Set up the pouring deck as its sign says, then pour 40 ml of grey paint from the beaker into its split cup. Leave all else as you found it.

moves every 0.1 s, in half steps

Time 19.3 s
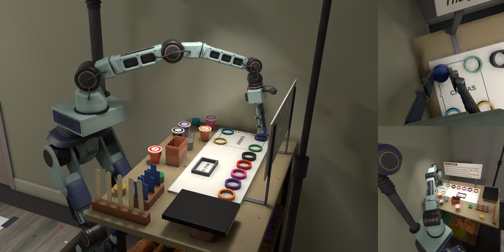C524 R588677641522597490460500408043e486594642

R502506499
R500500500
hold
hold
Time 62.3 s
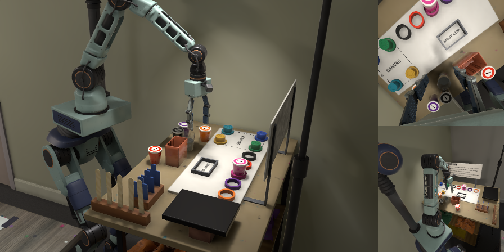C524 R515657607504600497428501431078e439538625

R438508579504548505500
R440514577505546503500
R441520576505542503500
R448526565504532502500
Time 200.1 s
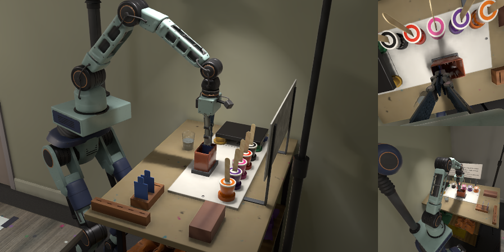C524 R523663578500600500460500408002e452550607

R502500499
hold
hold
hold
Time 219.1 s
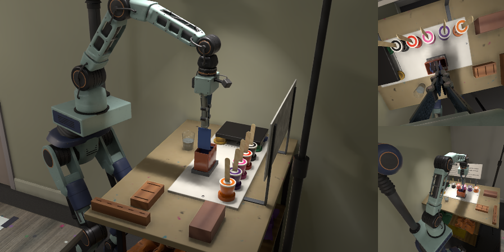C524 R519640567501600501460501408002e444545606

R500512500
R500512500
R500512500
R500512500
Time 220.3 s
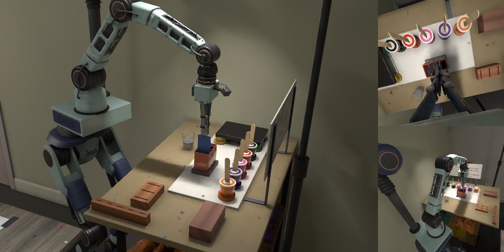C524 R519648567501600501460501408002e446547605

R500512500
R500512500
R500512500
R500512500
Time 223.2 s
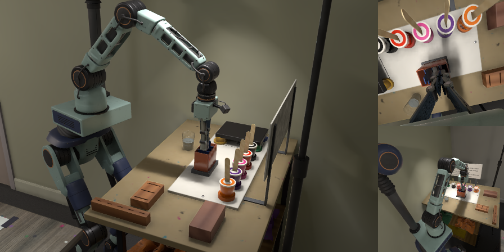C524 R519663567501600501460501408002e451551602

hold
R500500500
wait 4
R500500500500500500510
R500500500500500500507
hold
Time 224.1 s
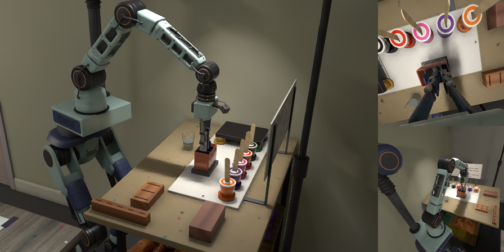C524 R519663567501600501460501408012e450551602

hold
R501498502
R500494500
R500484500
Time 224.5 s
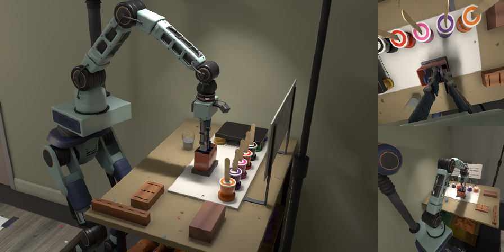C524 R519662567501600501460501408013e450551602

R500472500
R500470500
R498478501
R500488500
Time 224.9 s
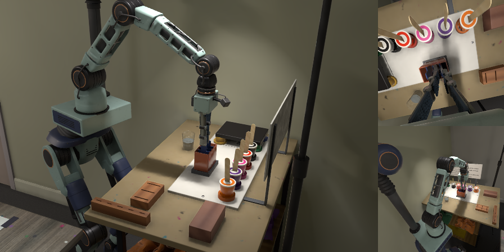C524 R519657567501600501460501408013e448549603

hold
hold
R500500500
hold
R500492500500500500540
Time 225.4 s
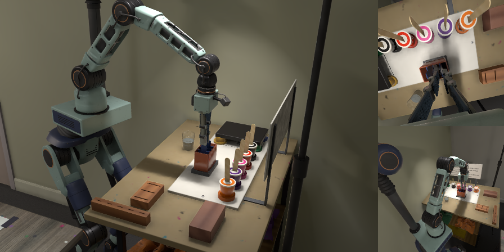C524 R519656567501600501460501408013e448549603

R500482500500500500540
R494476515500502497540
R488480539498504491540
R482488565491508484540
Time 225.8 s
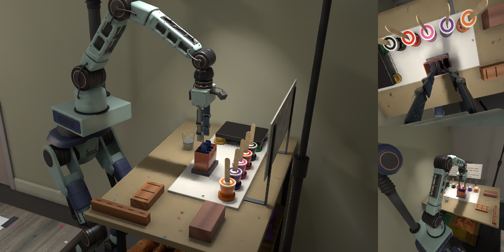C524 R518652573505600499458502409052e444545606

R477500585485516473535
R472510594482520466500
R470516594479520466500
R475518584483518470500
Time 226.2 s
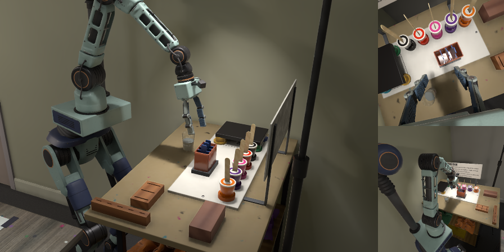C524 R512654592527595483446500416080e429534623

R482516565486514478500
R486514549489512483500
R488514544490510485500
R488514542490510485500
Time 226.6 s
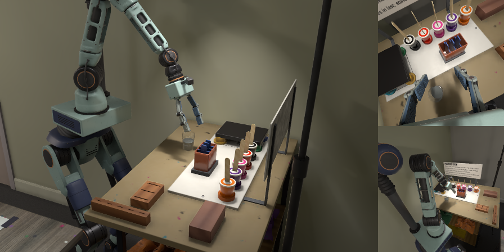C524 R508657603538588472439501420080e423532632

R488514542488510486500
R488516542488510486500
R490516540488510486500
R490518540488508486500
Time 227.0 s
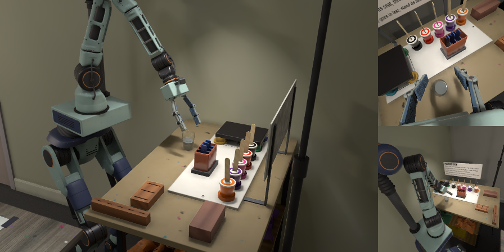C524 R506661612544581462434500425080e424532641

R489524543490508488500
R490530540494506490500e529516546
R494528526498504494500
R496522511
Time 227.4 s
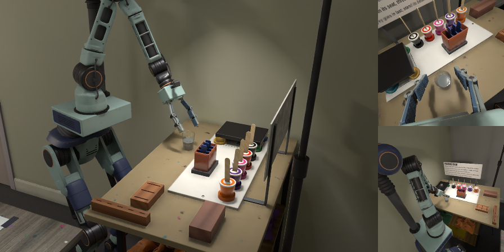C524 R504667619547577456431501427080e429535649

R500512500
R500506500
hold
R500500500
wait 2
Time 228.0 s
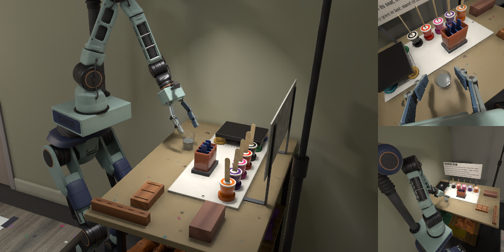C524 R504668619547577457431501427080e431536650

R500510500
R500524500
R500540500
R500550500
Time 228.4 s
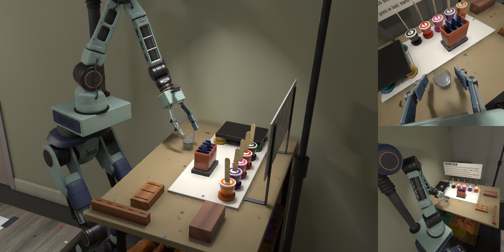C524 R504673619547577457431501427080e436538653

R500552500
R501548502
R500536500e544522487
R500524500e531512471
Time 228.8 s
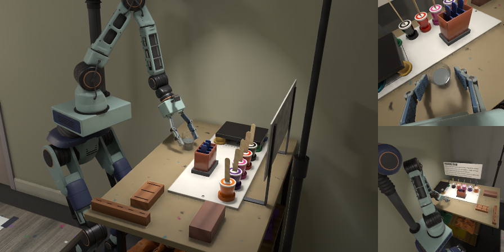C524 R504683619547577456431501427080e447545654

R500510500500500500500e516506479
hold
hold
hold
hold
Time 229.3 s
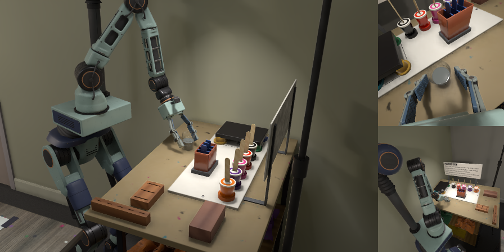C524 R504684619547577456431501427080e449545651

R499500498500500500460
R499500498500500500460
R500500500500500500461
hold
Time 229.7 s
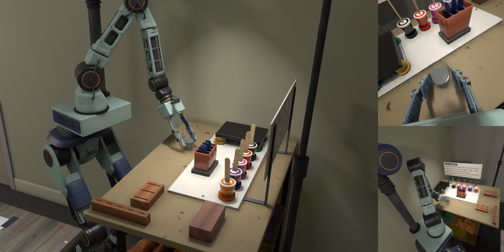C524 R504684618547577456431501427053e449545651

hold
hold
R500494500
R500482500
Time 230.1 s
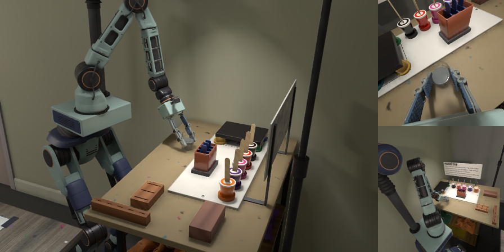C524 R504683619547577456431501427049e449545651

R502468490503498503500
R505454475508494509500
R506454466510494512500
R505466472509494511500
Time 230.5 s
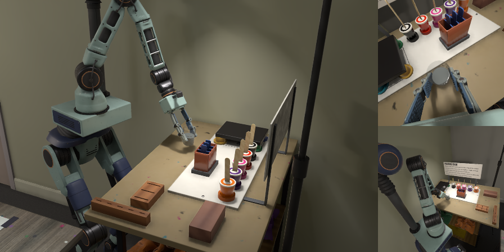C524 R504675614544581462433501425049e438538645

R505476478509494511500
R505480478509494511500
R505480478509492511500
R508480478506492510500
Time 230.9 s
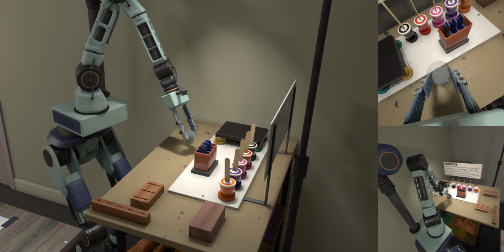C524 R506670610539587470437501422049e433535640

R506480476508492512500
R506480476509492513500
R505480475510492512500
R505480472510490512500
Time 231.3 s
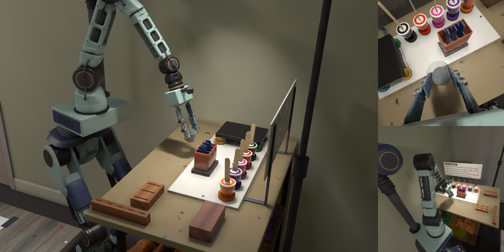C524 R507666604533592477441501419049e430534629

R506474461513488518500e495502454
R508470454514488522500
R511468448516484525500
R512468443516484528500
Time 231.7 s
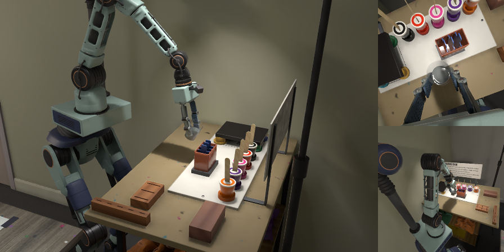C524 R509660595519598489449500414049e430535618

R511474441515484527500
R510482444514486525500
R509496448510488521500
R508508454506492516500
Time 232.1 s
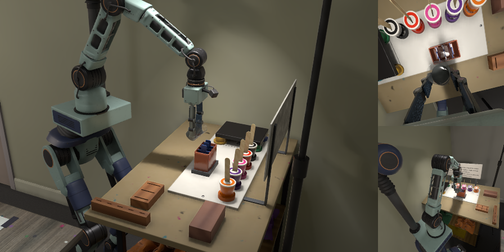C524 R512656583501600501459502409049e439542607

R505516472502496509500
R504516489
R500510497
hold
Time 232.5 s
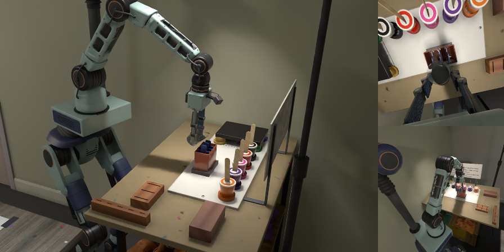C524 R512659579497600502460501408049e443545604

hold
hold
hold
hold
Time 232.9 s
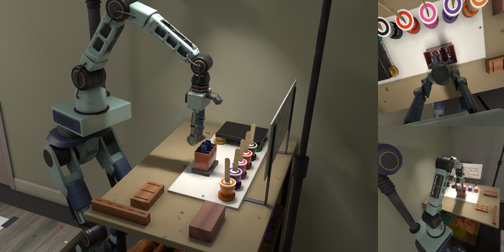C524 R512659579497600502460501408049e443545604

hold
hold
hold
R498500501505500509500
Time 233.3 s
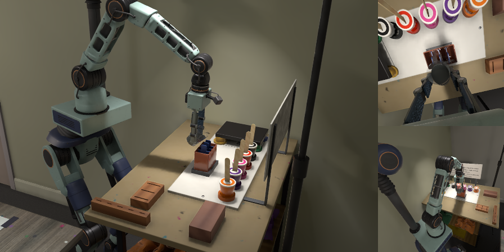C524 R512659579497600502460501408049e443545604

R498502501507500518500
R500502500508500522500
R500498500509500523500
R502494499511500522500
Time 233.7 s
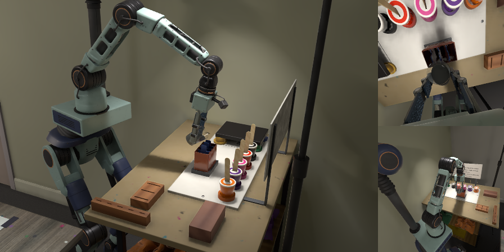C524 R512659580485599507460501408049e450552600

R502496499510500521500
R502496499506500516500
R501496502505500512500
R500496500505500512500
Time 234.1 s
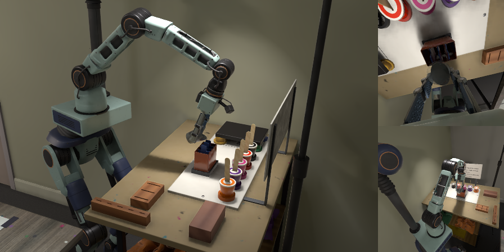C524 R513657579470594514460501408049e457559597

R502498499505500512500
R502498499505500509500
R503498500505500509500
R503496500503500510500
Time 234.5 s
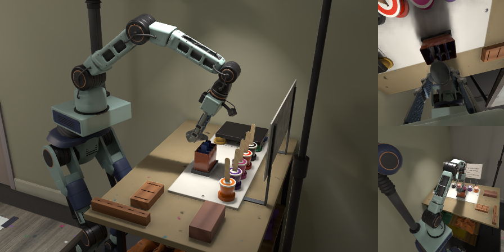C524 R513657579464592517460501408049e461564596

R503498500503500510500
R500498500504500507500
R502498499504500507500
R502496499504500507500
